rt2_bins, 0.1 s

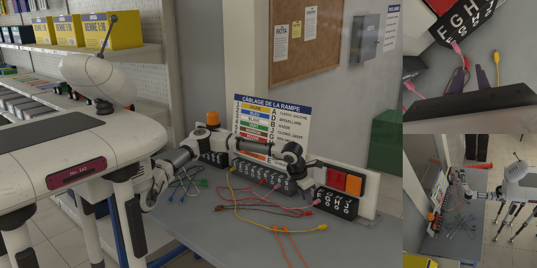R 789 -305 87, 31 -14 -94, -43 -90 -1, 27. Base. Camera -255 -865 800, 63 69 -35, 72 -69 -6

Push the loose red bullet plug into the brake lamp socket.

0 130 125 117 130 132 124 202 128 128 128
